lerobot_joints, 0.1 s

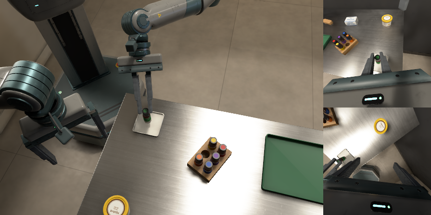R joints 94 22 -78 73 -91 104 -128, 711 -130 188, 0 0 -100, 0 -100 0, 128. L joints 68 39 -72 124 42 -75 55, 652 81 97, 63 -32 -71, -45 -89 0, 21. Torso joints 582. Camera 1070 -43 803, -48 21 -85, 50 87 -7
{"right_j1.pos": 93.7, "right_j2.pos": 21.6, "right_j3.pos": -78.0, "right_j4.pos": 73.4, "right_j5.pos": -90.7, "right_j6.pos": 103.7, "right_j7.pos": -128.0, "right_grip.pos": 100, "left_j1.pos": 68.4, "left_j2.pos": 39.0, "left_j3.pos": -72.0, "left_j4.pos": 123.8, "left_j5.pos": 41.8, "left_j6.pos": -75.2, "left_j7.pos": 54.6, "left_grip.pos": 16, "t1.pos": 582.2}

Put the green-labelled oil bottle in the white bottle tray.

{"right_j1.pos": 93.7, "right_j2.pos": 21.6, "right_j3.pos": -78.0, "right_j4.pos": 73.4, "right_j5.pos": -90.7, "right_j6.pos": 103.7, "right_j7.pos": -128.0, "right_grip.pos": 100, "left_j1.pos": 67.7, "left_j2.pos": 39.1, "left_j3.pos": -72.2, "left_j4.pos": 123.6, "left_j5.pos": 41.0, "left_j6.pos": -74.7, "left_j7.pos": 54.6, "left_grip.pos": 0, "t1.pos": 582.2}
